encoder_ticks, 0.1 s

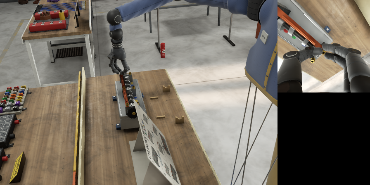R joints 88 65 -100 86 -79 -1 163, 747 -615 178, 0 0 -100, 63 -78 0, 1, tips 0 -15 159, 15 5 158, -15 13 161. Torso joints 855. Base. Camera 873 1090 1081, -12 -84 -52, -98 17 -5
3051,2784,914,3028,1151,2041,3901,1,0,-15,159,15,5,158,-15,13,161,855,0,0,2048

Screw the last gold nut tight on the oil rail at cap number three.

3050,2783,916,3028,1152,2039,3914,0,0,-6,154,15,5,157,-15,4,157,854,0,0,2048
